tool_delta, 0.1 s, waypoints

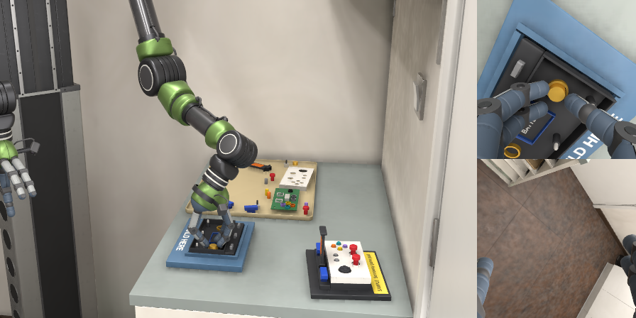R -492 531 1268, 37 82 -45, 52 -58 -63, 126, tips 0 -75 146, 12 74 147, -12 74 147. L -63 660 1337, 3 100 4, -94 4 -33, 16, tips 0 17 145, 12 -16 147, -12 -16 146. Base. Camera 1534, 0 32 95, 100 0 0

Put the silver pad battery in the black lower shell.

R501500500i500500500m500500500 L500500480500499500505t500502500i500498500m500498500 B501500500
